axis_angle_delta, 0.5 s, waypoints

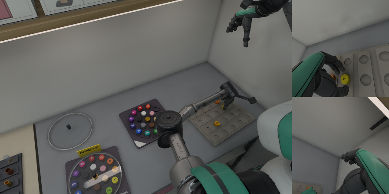R 570 -133 424, 0 0 -100, 100 0 0, 96, tips 15 -12 123, 21 106 124, 4 106 125, -13 107 122, -28 104 102. L 518 -171 46, 0 1 -100, -71 70 0, 34, tips 15 -22 124, 24 -71 125, 6 -71 125, -10 -40 66, -22 -39 59. Base. Camera -14 377 821, 66 -14 -73, -24 -97 -3

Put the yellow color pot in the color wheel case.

right position: 0.0 0.0 0.0
left position: 0.2 0.0 -1.8; rotation: 0.57 0.82 0.02 0.1; gripper: 2.2; thumb: 0.0 -0.5 0.0; index: 0.0 0.9 0.0; middle: 0.0 0.5 0.0; ring: 0.0 0.0 0.0; little: 0.0 0.0 0.0
